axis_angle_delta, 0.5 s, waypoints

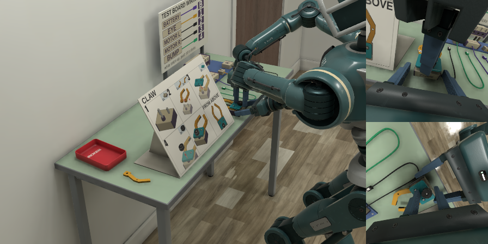R 501 -37 53, 0 0 -100, -99 13 0, 36. L 493 -37 24, 89 21 -40, 22 -97 -2, 80. Base. Camera -498 1438 999, 57 -64 -50, -76 -65 -3

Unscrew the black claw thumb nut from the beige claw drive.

right position: 0.0 0.0 0.1; rotation: 0.00 0.07 -1.00 6.4
left position: 0.0 0.0 0.0; rotation: -0.44 0.83 -0.35 0.2
base: 0.0 0.0 0.0
